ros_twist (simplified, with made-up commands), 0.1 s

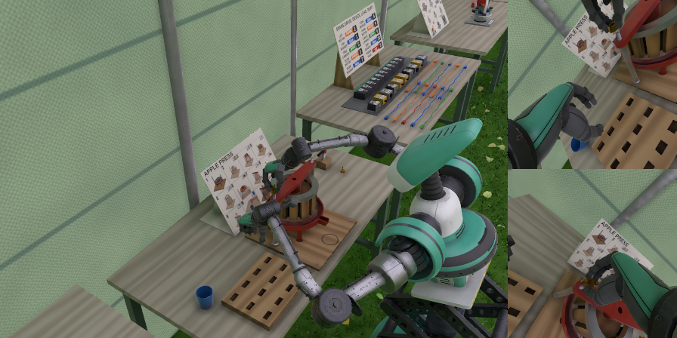R 615 145 277, -1 0 -100, 100 1 -1, 13, tips 15 33 124, 23 62 126, 6 61 125, -11 43 56, -22 42 51. L 560 334 217, 0 0 -100, -91 42 0, 42, tips 15 -18 124, 24 -75 125, 6 -75 125, -10 -40 66, -21 -39 60. Base. Camera -153 1270 1309, 50 -65 -57, -81 -58 -4

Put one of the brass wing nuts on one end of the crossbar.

right_twist: {linear: {x: -0.015, y: 0.001, z: -0.033}, angular: {x: 0.00, y: 0.00, z: 0.00}}
right_gripper: {position: 0.000}
right_thumb: {thumb_x: 0.000, thumb_y: 0.000, thumb_z: 0.000}
right_index: {index_x: 0.000, index_y: 0.000, index_z: 0.000}
right_middle: {middle_x: 0.000, middle_y: 0.000, middle_z: 0.000}
right_ring: {ring_x: 0.000, ring_y: 0.000, ring_z: 0.000}
right_little: {little_x: 0.000, little_y: 0.000, little_z: 0.000}
left_twist: {linear: {x: 0.000, y: 0.000, z: 0.000}, angular: {x: 0.00, y: 0.00, z: 0.00}}
left_gripper: {position: 0.041}
left_thumb: {thumb_x: 0.000, thumb_y: 0.000, thumb_z: 0.000}
left_index: {index_x: 0.000, index_y: 0.000, index_z: 0.000}
left_middle: {middle_x: 0.000, middle_y: 0.000, middle_z: 0.000}
left_ring: {ring_x: 0.000, ring_y: 0.000, ring_z: 0.000}
left_little: {little_x: 0.000, little_y: 0.000, little_z: 0.000}
cmd_vel: {linear: {x: 0.000, y: 0.000}, angular: {z: 0.00}}
